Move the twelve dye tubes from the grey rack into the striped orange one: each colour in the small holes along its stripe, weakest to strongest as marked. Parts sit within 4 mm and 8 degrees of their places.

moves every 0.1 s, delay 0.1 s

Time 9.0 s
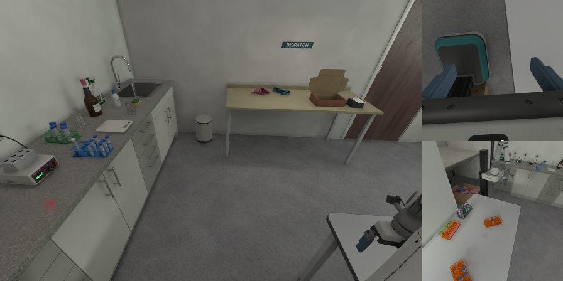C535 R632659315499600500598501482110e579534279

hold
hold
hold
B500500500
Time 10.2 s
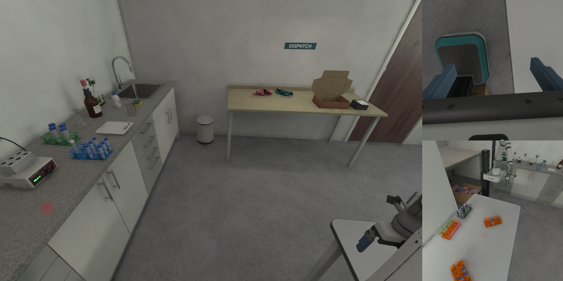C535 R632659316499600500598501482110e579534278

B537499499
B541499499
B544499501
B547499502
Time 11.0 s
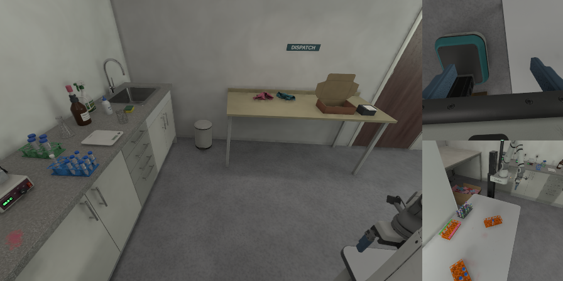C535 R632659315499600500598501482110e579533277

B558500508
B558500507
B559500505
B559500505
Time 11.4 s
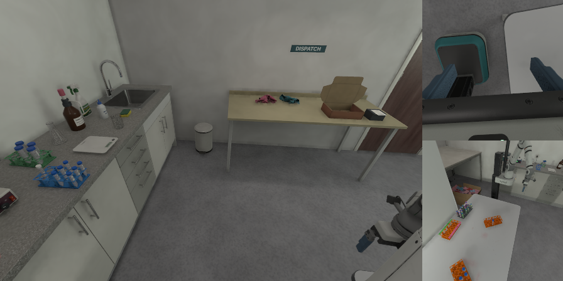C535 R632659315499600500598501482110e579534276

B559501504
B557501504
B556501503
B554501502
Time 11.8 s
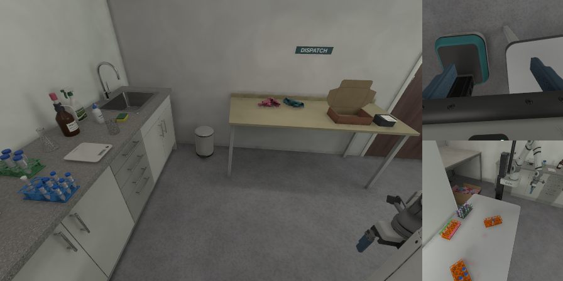C535 R632659315499600500598501482110e579534276

B552501501
B550501500
B547501500
B543502499
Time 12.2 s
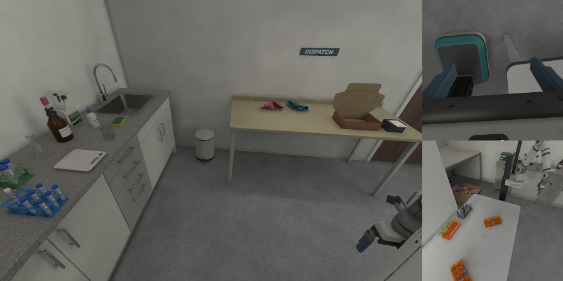C535 R632659315499600500598501482110e579534277

B539502499
B536502498
B532502497
B528502496
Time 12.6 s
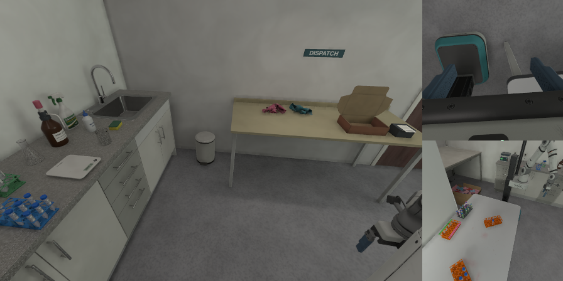C535 R632659315499600500598501482110e579534277

B523502495
B518502494
B513502494
B508502495
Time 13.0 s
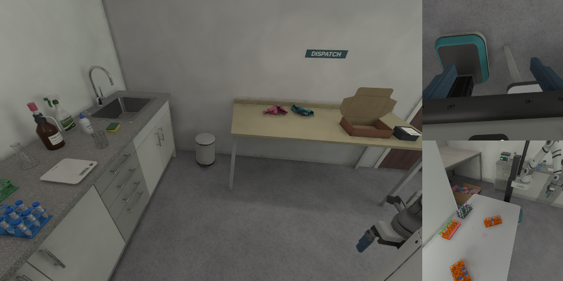C535 R632659315499600500598501482110e579533278

hold
B502502493
B503502491
B505502488
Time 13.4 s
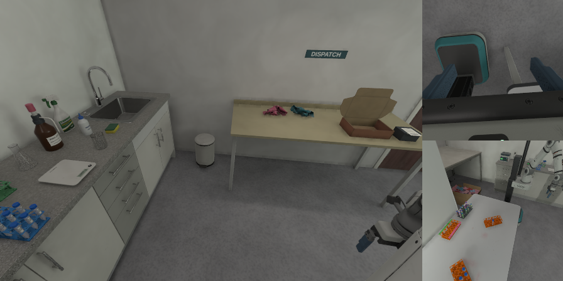C535 R632659316499600500598501482110e579533279

B508502484
B510502480
B512502475
B515501470
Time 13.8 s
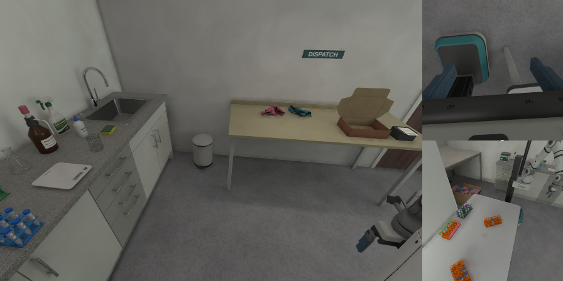C535 R632659315499600500598501482110e579534279

B518501465
R501500500 B520500460
B522500454
B524499450
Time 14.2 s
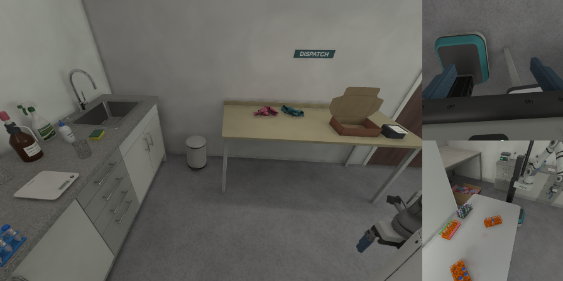C535 R632659315499600500598501482110e579534278

B526498446
B528498441
B531497438
B533496436
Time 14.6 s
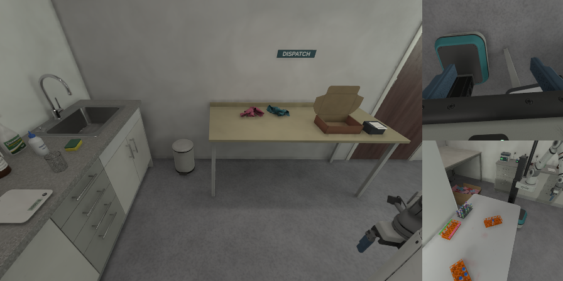C535 R632659315499600500598501482110e579534278

B535495434
B537494434
B539493432
R501501500 B541492432
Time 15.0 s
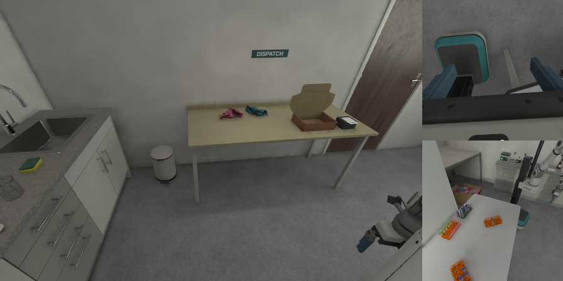C535 R632659315499600500598501482110e579533278

B542492434
B544491437
B546490439
B547490440
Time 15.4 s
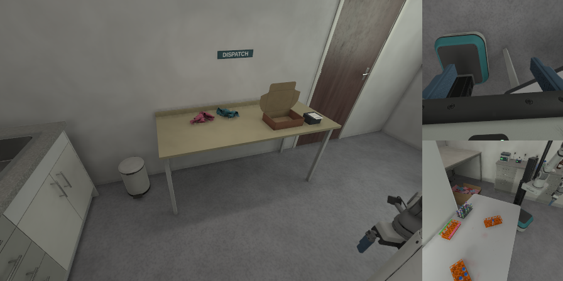C535 R632659315499600500598501482110e578534278

B548490442
B550489442
B552488441
B554487438
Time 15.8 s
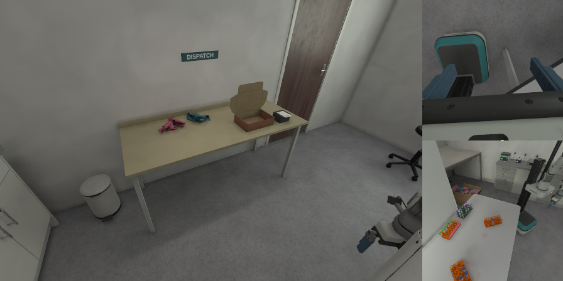C535 R632659315499600500598501482110e578534278

B556487435
B558485432
B560485430
B560485428
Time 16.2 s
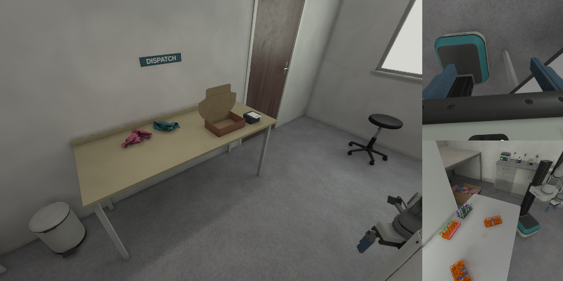C535 R632659315499600500598501482110e578534277

B562483427
B562483428
B561483427
B561482427
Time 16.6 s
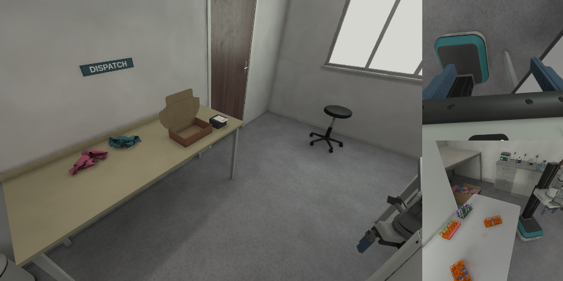C536 R632659315499600500598501482110e578534277

B563479428
B562480426
B561480425
B563476426
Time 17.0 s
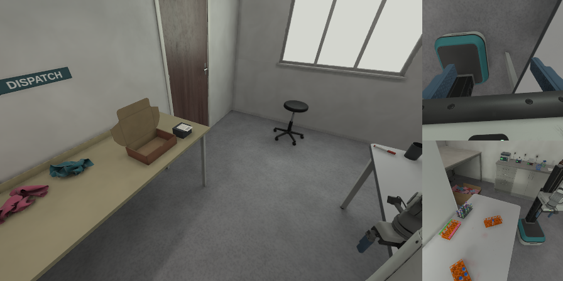C535 R632659315499600500598501482110e578534277

B563475426
B561477425
B561475425
B562472430
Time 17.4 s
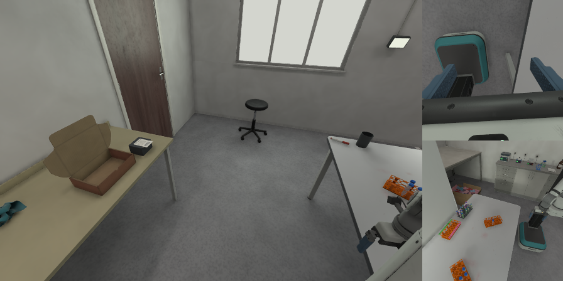C535 R633658315499600500598501482110e579534278

B560472428
R499499499 B559472425
B560468430
B559468430
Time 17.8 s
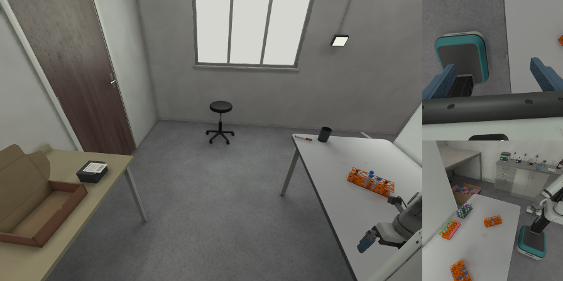C535 R633658315500600500598500482110e579533277

B557469427
B559466430
B560463432
B559465430
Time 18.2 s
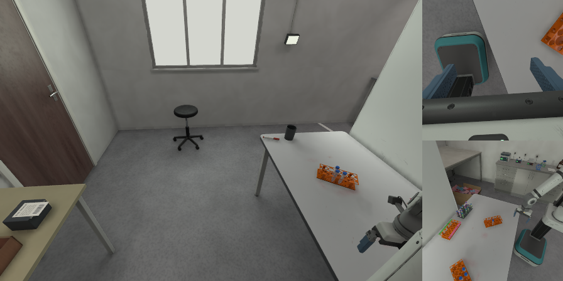C535 R633659315499600500598501482110e578533277

B559463429
B562460436
B561461434
B559462434
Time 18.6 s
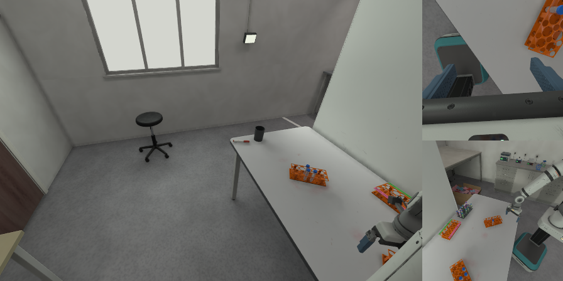C536 R632659315499600500598501482110e577534276

B560460438
B559458441
B555460441
B554459443
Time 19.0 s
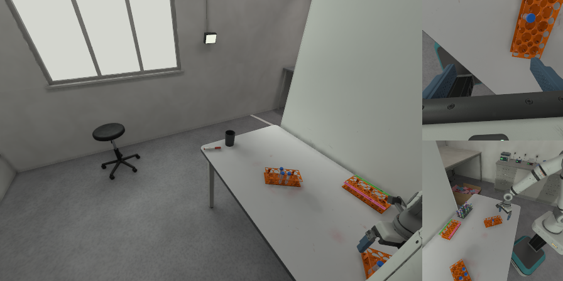C536 R632660315499600499598501482110e577534276

B553456449
B550457448
B548457447
B547455452
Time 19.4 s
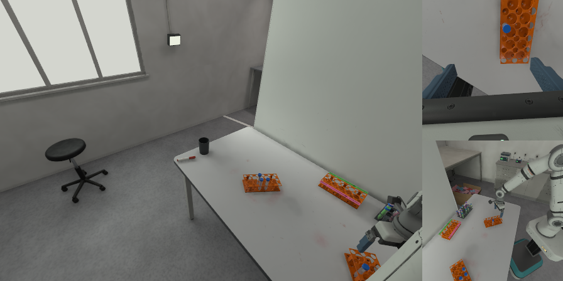C535 R632659315499600500598501482110e578534277

R502501501 B545454453
B541455454
B539454457
B537453462
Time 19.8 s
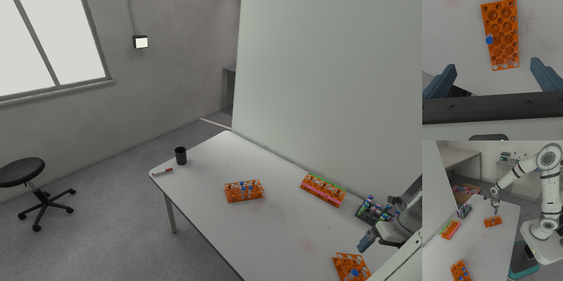C535 R633659315499600500598501482110e579534278

B535453464
B532453465
B530452470
B527451472
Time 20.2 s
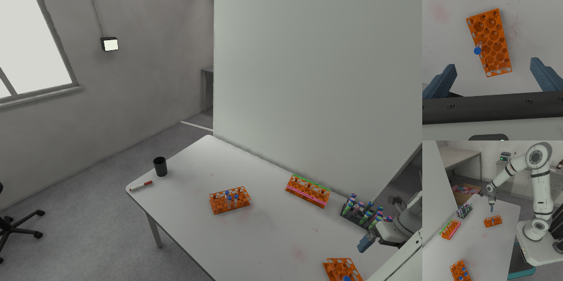C535 R633659315499600500598501482110e579534278

B525451476
B523451479
B520450482
B517450486
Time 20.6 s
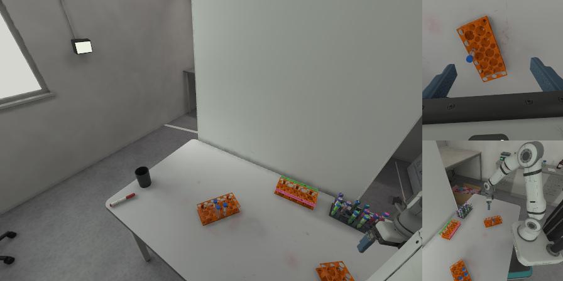C535 R633659315499600500598501482110e579534278

R499500500 B515450489
B512449493
B510449496
B507449500
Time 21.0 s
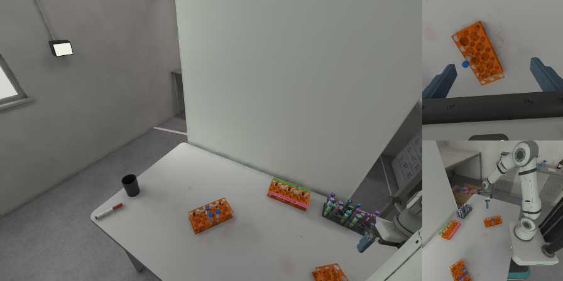C535 R632659315499600500598501482110e579534279

R500499500 B505449504
B502448509
hold
hold
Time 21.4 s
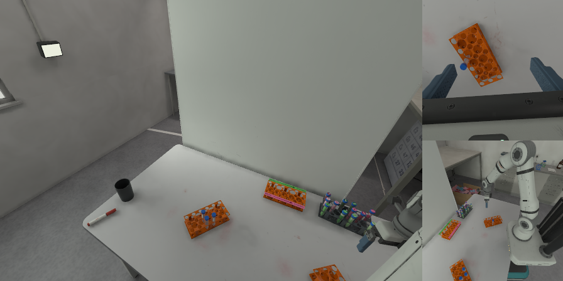C535 R632659315499600500598501482110e579534279

hold
hold
hold
hold
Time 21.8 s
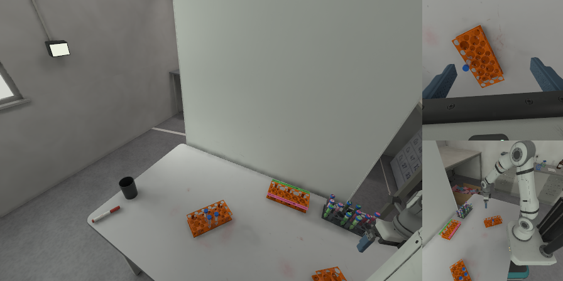C535 R632659315499600500598501482110e579534279

B500500500
B504500494
B512500478
B520498452
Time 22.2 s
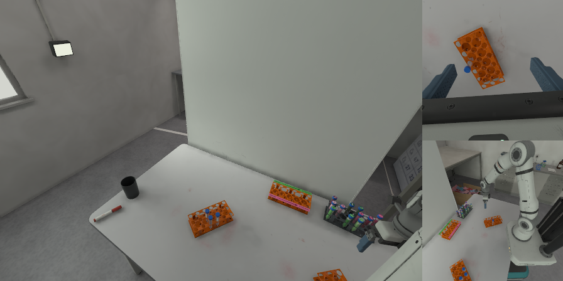C535 R633659315499600500598501482110e580534279

R502500499 B527498445
B529498446
B523499457
B511499475
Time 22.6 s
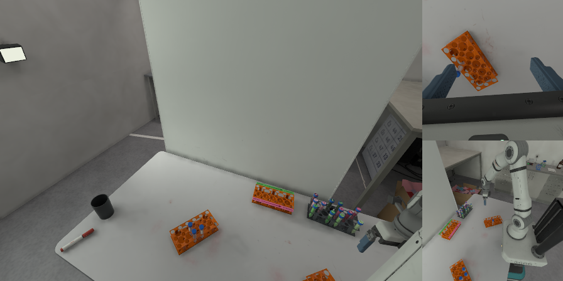C535 R633659315499600500598501482110e579534278

hold
R499499498
hold
hold
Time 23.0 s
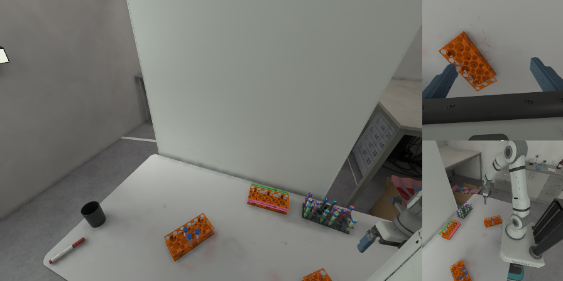C535 R633659316499600500598501482110e580534280

hold
hold
R503502506500498500460 B500500500
R508506515500496500460
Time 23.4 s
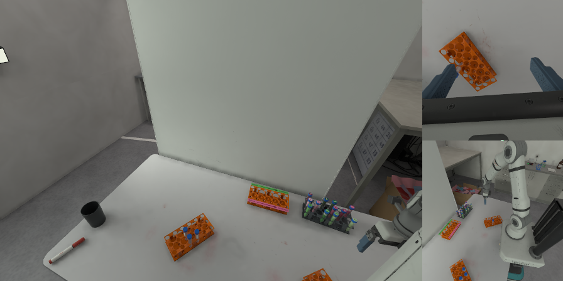C535 R633659316499600500598501482110e580534279

R516511528500493500460
R521515537500490500460
R525517545500487500460
R527519549500486500460
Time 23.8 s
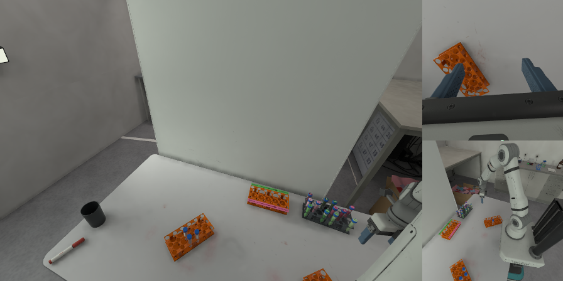C535 R639663327499600499600501494080e586539286

R528520551501486499460
R528520550501486499500
R527521550501486499500
R527522549500486500500
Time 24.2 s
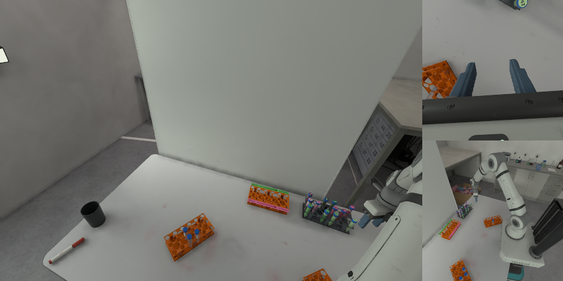C535 R650671347499600500599501513044e596551299

R525524544500487500500
R521525537501488499500
R513523524501491499500
R507518513501494499500
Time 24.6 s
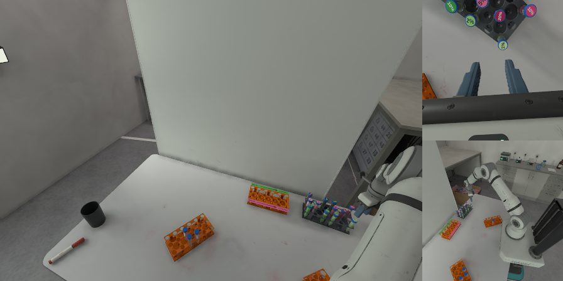C535 R659681364500600500595501531036e603568311

R503510504
hold
hold
hold
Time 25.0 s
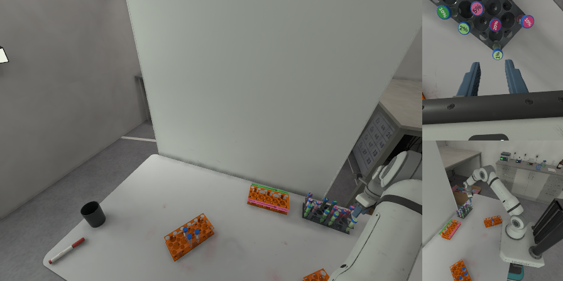C535 R661685366500600500594500534036e605573314

hold
R502507500
R504514500
R505521500
R505522500
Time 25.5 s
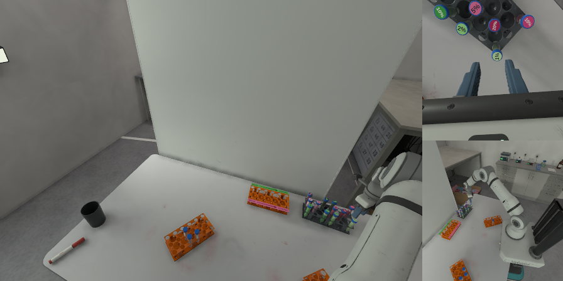C535 R661687366500600500594500534036e606575314

R504523500
R503522500
R501519500
R500513500
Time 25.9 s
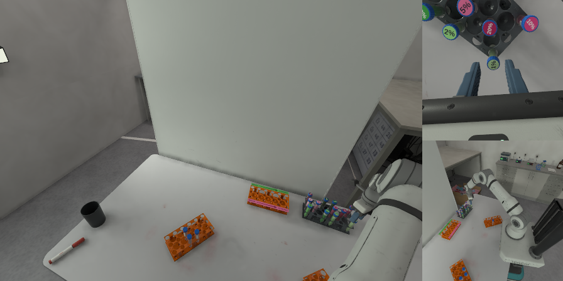C535 R663696366500600500594500534036e609581316

R500507500
R500502500
hold
hold
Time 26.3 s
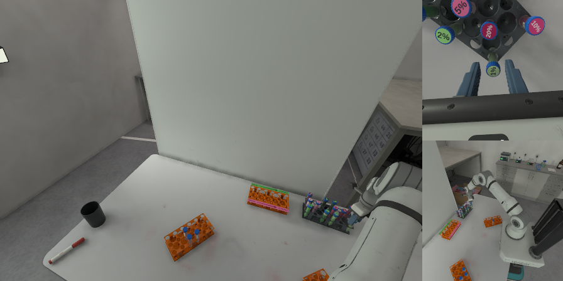C535 R663700366500600500594500534036e610584317

hold
R500500500500500500480
hold
hold
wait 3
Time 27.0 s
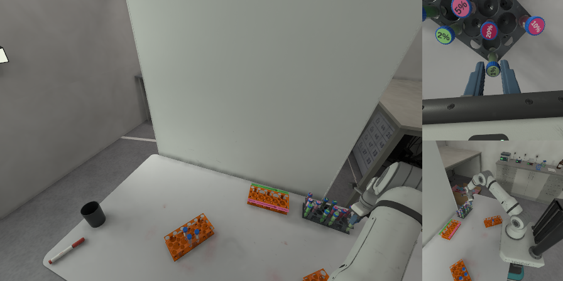C535 R663700366500600500594500534020e610584317

R500498499
R500493499500500500495
R500484500
R500471500
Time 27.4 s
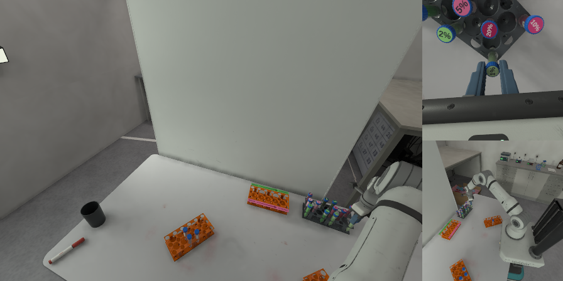C535 R663698366500600500594500534019e610583316

R499459500
R497449501
R493445504
R480451512
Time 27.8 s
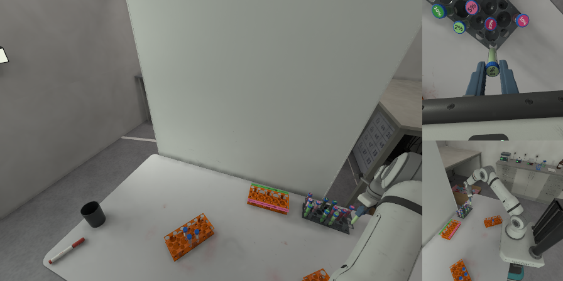C535 R662682367500600500594499534019e606574314

R465462520500499501500
R453478527
R449490530500499500500
R447497530500499500500
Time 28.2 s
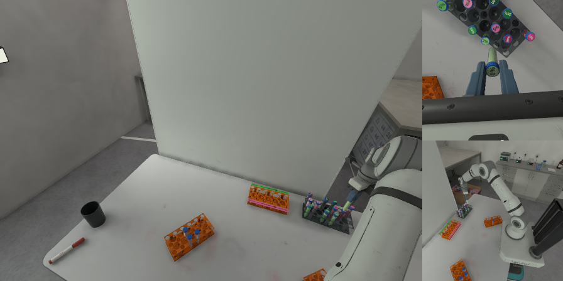C535 R648668375500600500594500535019e597564314

R447499530
R447499530500499501500
R447500530500499501500
R447500530
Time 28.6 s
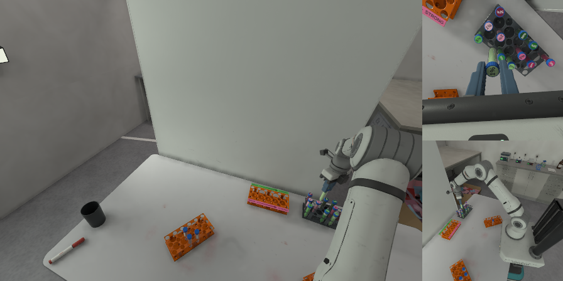C535 R627668387500600500593500536019e586561319

R447500530500499500500
R447500530
R447500530500498500500
R447500530
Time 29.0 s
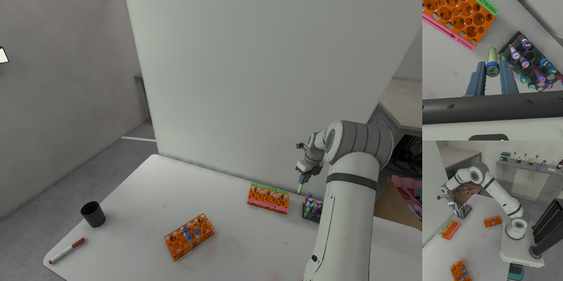C535 R605668399500600500593500537019e575561325

R447499530
R447499530501499501500
R448500530
R448501530
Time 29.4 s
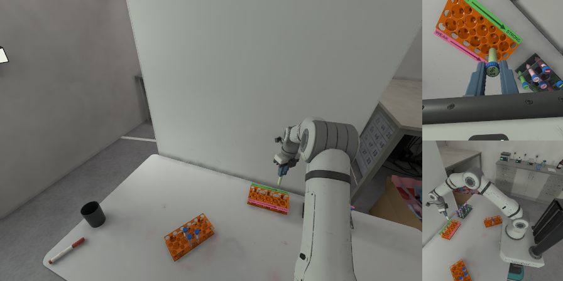C535 R584668411500600500592500539019e565564332

R448501529500499500500
R451505527
R458509523
R472514516501499501500
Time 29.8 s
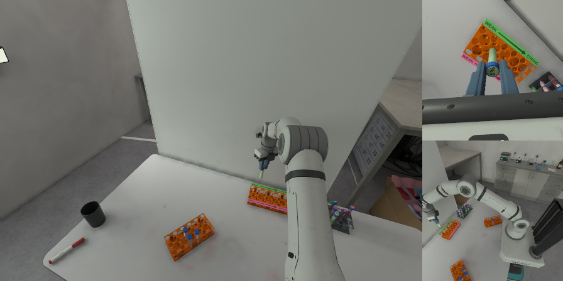C535 R564669422500600500592500540019e555570338

R485514508
R495509503
R499503501500500500500
hold
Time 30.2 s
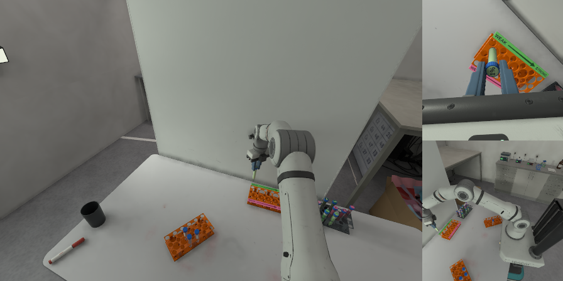C535 R558674425500600500591500540019e551575342

hold
R501508498
R501518498
R501530497
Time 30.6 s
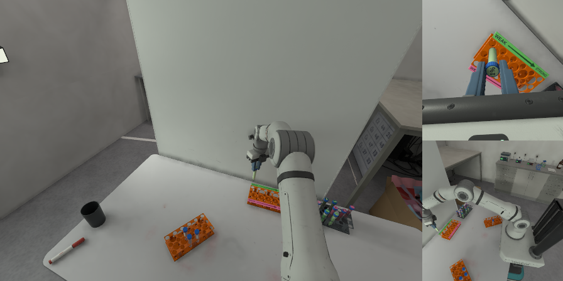C535 R558676425500600500591500540019e551576342

R501536498
R501539499
R501538500
R500533500
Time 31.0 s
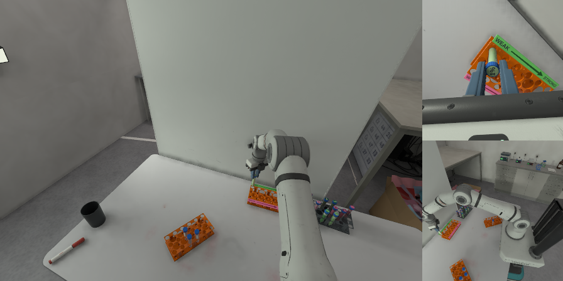C535 R559690425500600500591500540019e551582345

R500526499
R500519499
R500513499
R500506500
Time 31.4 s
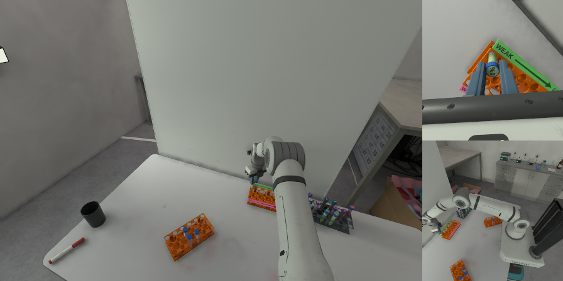C535 R559700425500600500591500540019e552589348

hold
hold
R500500500
hold
hold
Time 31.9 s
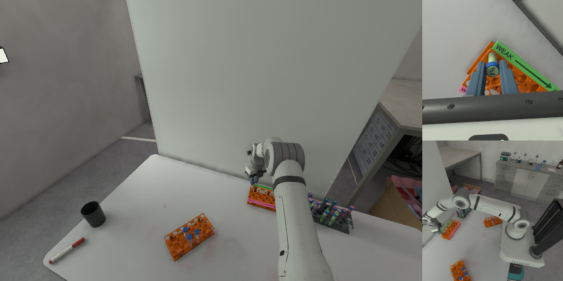C535 R559700425500600500591500540019e552590348

hold
R500500500500500500517
hold
hold
R500500500
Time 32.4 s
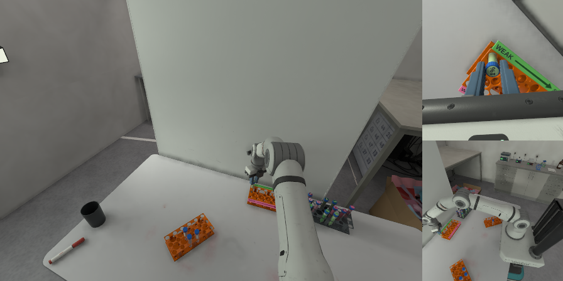C535 R559700425500600500591500540025e552590348

hold
hold
R500498500
R500493500
